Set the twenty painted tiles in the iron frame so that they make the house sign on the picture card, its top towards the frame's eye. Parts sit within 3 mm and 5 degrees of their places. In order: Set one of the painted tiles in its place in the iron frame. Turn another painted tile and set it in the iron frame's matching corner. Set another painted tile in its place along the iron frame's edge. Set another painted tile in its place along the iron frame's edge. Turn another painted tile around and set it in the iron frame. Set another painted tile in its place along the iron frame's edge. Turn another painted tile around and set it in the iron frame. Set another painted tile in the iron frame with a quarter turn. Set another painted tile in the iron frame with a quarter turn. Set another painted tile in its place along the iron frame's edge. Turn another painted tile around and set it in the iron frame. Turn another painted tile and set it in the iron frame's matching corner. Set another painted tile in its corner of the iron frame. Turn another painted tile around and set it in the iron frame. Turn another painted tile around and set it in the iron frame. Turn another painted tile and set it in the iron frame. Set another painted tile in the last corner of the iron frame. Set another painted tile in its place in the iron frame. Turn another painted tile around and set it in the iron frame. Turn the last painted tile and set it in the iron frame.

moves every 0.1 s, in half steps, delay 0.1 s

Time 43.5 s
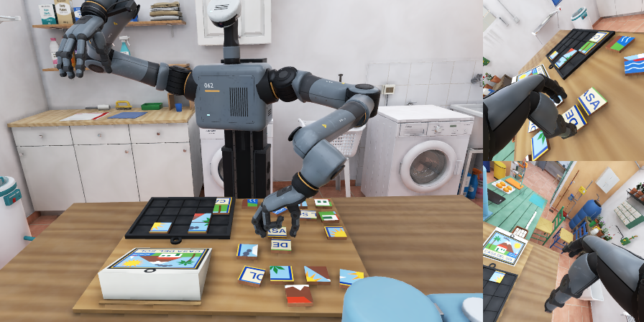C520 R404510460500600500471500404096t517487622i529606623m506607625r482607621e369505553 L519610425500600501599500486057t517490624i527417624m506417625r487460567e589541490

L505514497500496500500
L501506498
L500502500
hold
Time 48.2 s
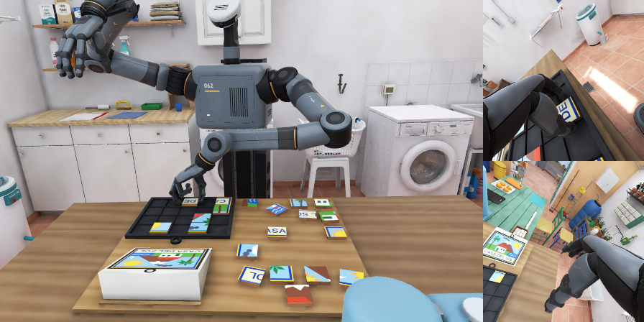C520 R404510460500600500471500404096t517487622i529606623m506607625r482607621e369505553 L454615486500600499600500494049t517488623i526422624m506422625r486457556e567560481

L501472498500498500500t500504500i500496500m500496500
L512472489500490500500t500502500i500496500m500496500r500502504
R503500500 L527478481500482500500m500497500r500501505
R503500500 L546484469500472500500r500501505
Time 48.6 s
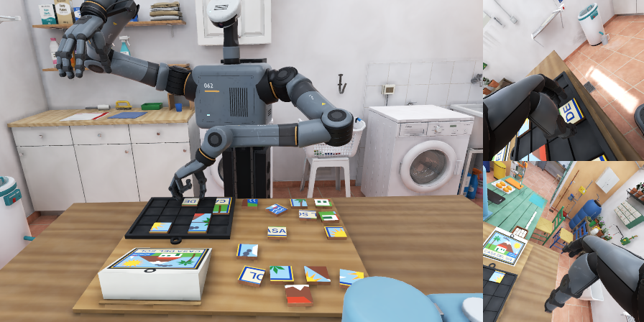C520 R404510460500600500471500404096t517487622i529606623m506607625r482607621e369505553 L455610484500600499600500499056t517491624i527418624m506418625r487458558e571557482

L562488456500460500500i500499500r500501506
L579490444500448500500r500501505
L592492435500440500500t500499500r500501504
L598494431500436500500e571470549
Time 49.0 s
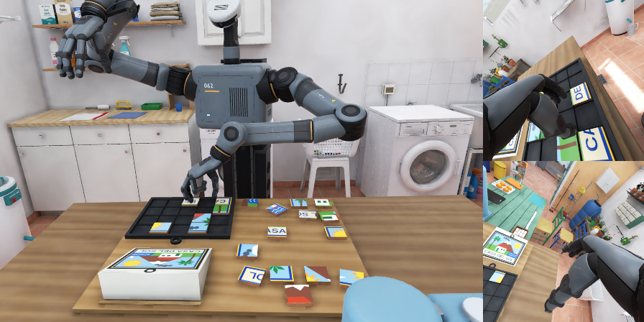C520 R404510460500600500471500404096t517487622i529606623m506607625r482607621e369505553 L470608474500600499595501532058t517491623i527417624m506417625r487459565e585554490

L598496431500436500500
R499500502 L596498430500436500500
L595500432500436500500
L598500431500436500500
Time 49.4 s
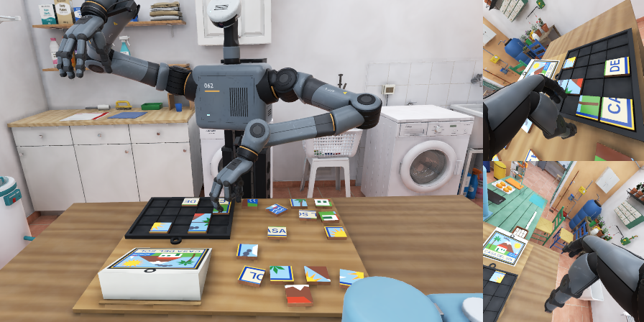C520 R404510460500600500471500404096t517487622i529606623m506607625r482607621e369505553 L491607459499600500569501572057t517490623i527417624m506417625r487460566e597548500

L596504433500436500500
L587506438500442500500e514482518
L574506446500450500500e508484509
L558508458498460499500
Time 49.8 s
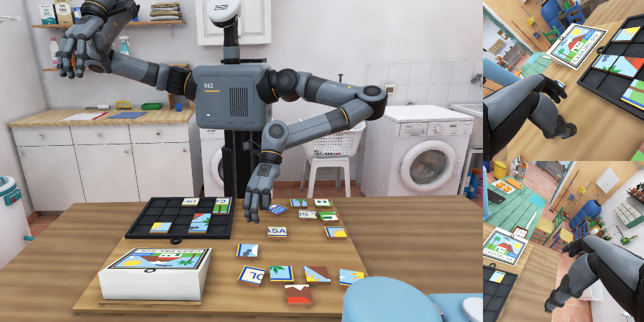C520 R404510460500600500471500404096t517487622i529606623m506607625r482607621e369505553 L511608445499600500530500595057t517490623i527417624m506417625r487460566e601543505

L542512470498472499500
L526514483500482500500
L514516491501490498500
L505512497
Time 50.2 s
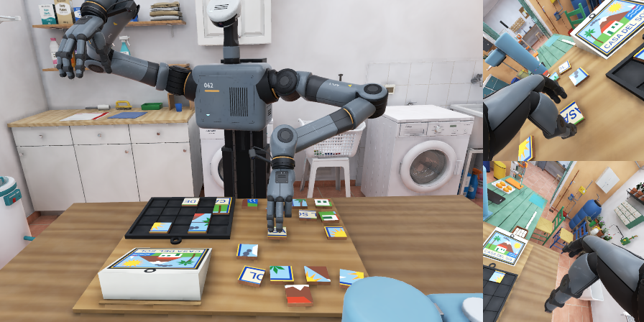C520 R404510460500600500471500404096t517487622i529606623m506607625r482607621e369505553 L519610439499600500511500599057t517490623i527417624m506417625r487460566e601544506

R501500498 L501506498
hold
L500502500
hold
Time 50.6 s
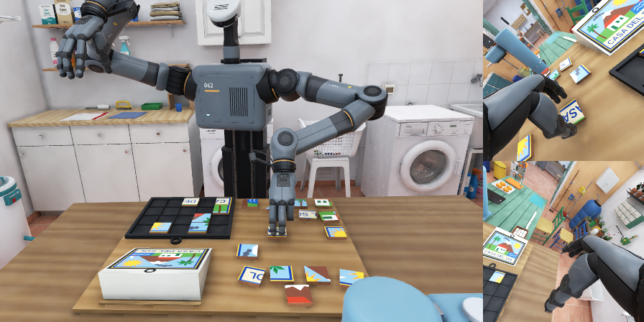C520 R404510460500600500471500404096t517487622i529606623m506607625r482607621e369505553 L519612439500600500510500599057t517490623i527417624m506417625r487460566e601545506

hold
L499512502499500502500
L499524502499498502500t500499500
L500526500t500495500i500503500m500502500
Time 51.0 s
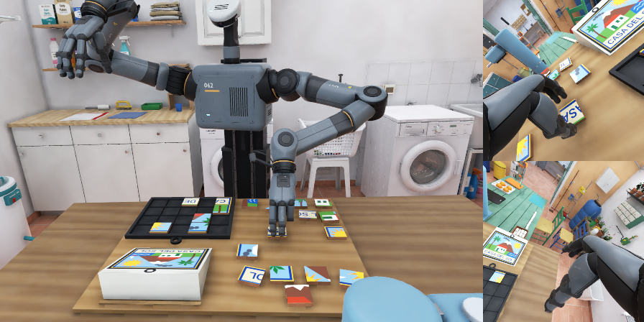C520 R404510460500600500471500404096t517487622i529606623m506607625r482607621e369505553 L519614439499600499510501599057t517490623i527417624m506417625r487460566e601547506

L500520500t500498500
L500514500t500495500i500505500m500505500
Lt500496500i500505500m500505500
Li500505500m500505500
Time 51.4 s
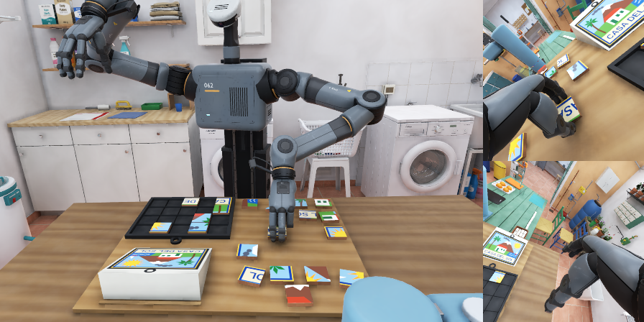C520 R404510460500600500471500404096t517487622i529606623m506607625r482607621e369505553 L519617439499600499510501600049t516487623i526421625m506421625r487460566e600548506

R498500499 L500504500t501500500m500504500
L500492500t501497500i500501500m500501500
L499476502500502500500t501492499i500502500m500502499r500500497
L493460505499512502500t500491499
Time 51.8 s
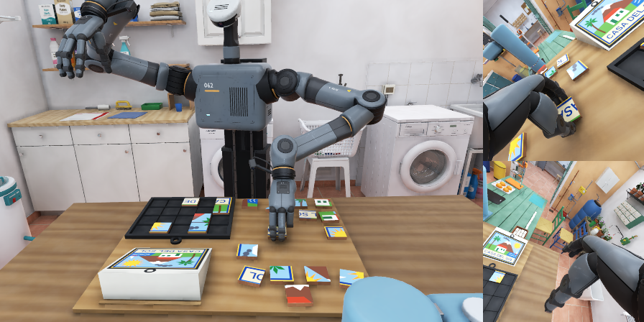C520 R404510460500600500471500404096t517487622i529606623m506607625r482607621e369505553 L519616439499600500510500600048t517487624i526423625m506423625r487460566e601547506

L487458512497524500500t500491499i500504499m500504499r500500497
L477470523498540499500r500500497
L469482529500556500500m500505499r500500497
R501500498 L460488534499570502500r500500497
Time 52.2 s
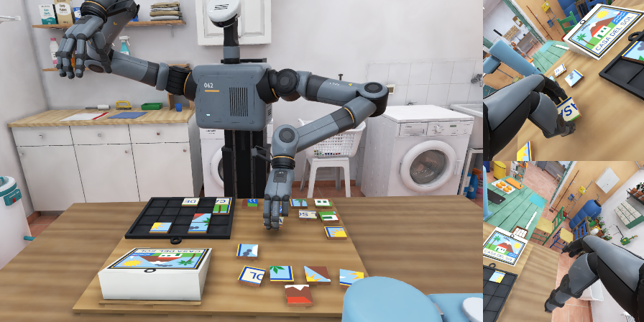C520 R404510460500600500471500404096t517487622i529606623m506607625r482607621e369505553 L515609442499600499532501595046t517485623i526423624m506423624r487460562e603540508

L453490541499582502500i500504500r500500497
L450492544499588502500
L448492544499590504500
R499500502 L446494543499588504500r500499498
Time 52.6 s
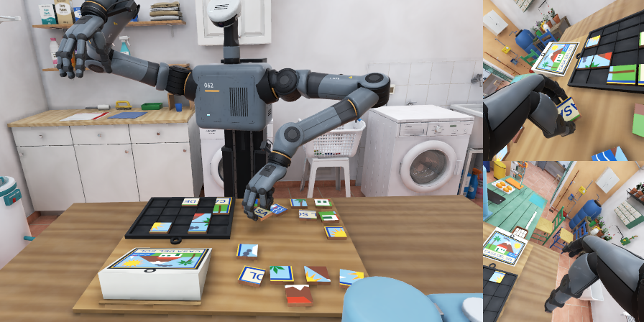C520 R404510460500600500471500404096t517487622i529606623m506607625r482607621e369505553 L505607451498600499581502558046t517485623i526423625m506423624r487460559e602533506

L446494543500588503500
L445496545502588501500
L444498549502590501500r500498499
L444498549502592501500
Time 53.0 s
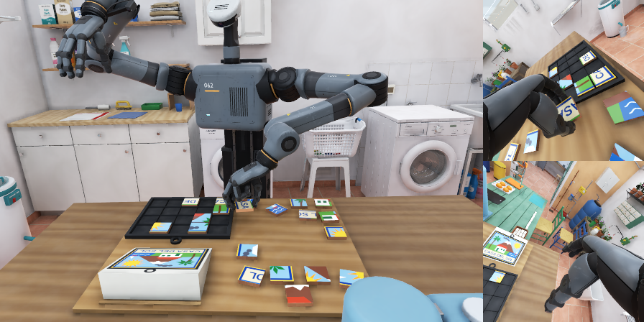C520 R404510460500600500471500404096t517487622i529606623m506607625r482607621e369505553 L494606461496600500600504496046t517485623i526423625m506423624r487459557e595536496

L444500549503590503500e432542438
L446500549503590503500
L446502549502590501500
L445504547503590500500
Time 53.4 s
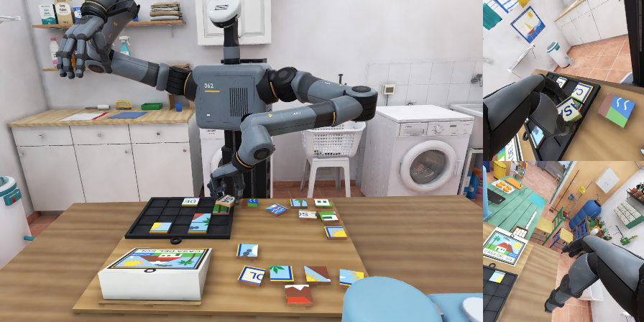C520 R404510460500600500471500404096t517487622i529606623m506607625r482607621e369505553 L481606473495600504569506428046t517485623i526423625m506423624r486457556e578546483

R500500500 L448506547503588500500e389526450
R500500500 L452506543503580500500
L460506537503568500500
L469508529500552500500
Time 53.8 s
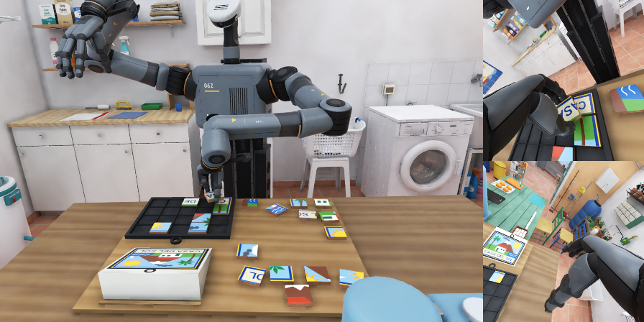C520 R404510460500600500471500404096t517487622i529606623m506607625r482607621e369505553 L472608481499600508522508403046t517485623i526423625m506423624r486457556e556551474

L479508521500538500500
L487510515500524500500
L493512508500514500500
L497508503
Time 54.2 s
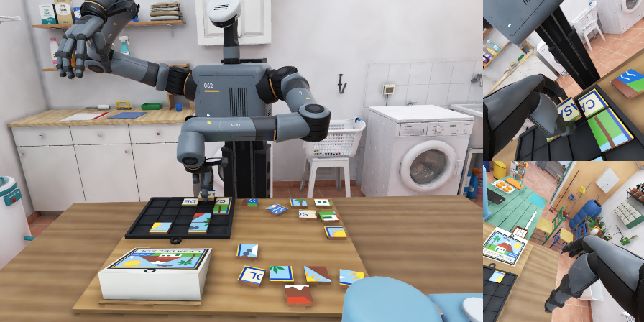C520 R404510460500600500471500404096t517487622i529606623m506607625r482607621e369505553 L468610485501600509495509401046t517485623i526423625m506423624r486457556e547553473

hold
L500500500
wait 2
R499500502 L500506500498500499500
L503514500
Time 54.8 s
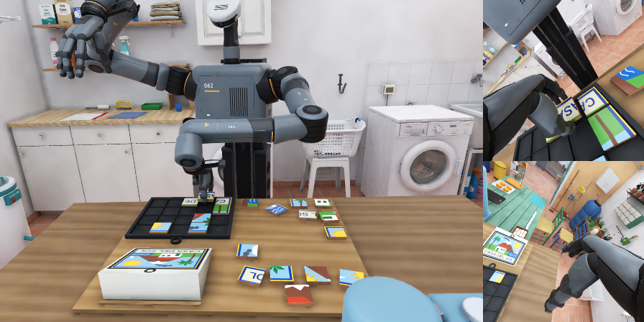C520 R404510460500600500471500404096t517487622i529606623m506607625r482607621e369505553 L467611485501600508495509401046t517485623i526423625m506423624r486457556e547553473

L503518500
L502516501t500494500i500503500m500503500
L500512500t500498500i500501500m500501500
L500506500t500501500i500499500m500499500
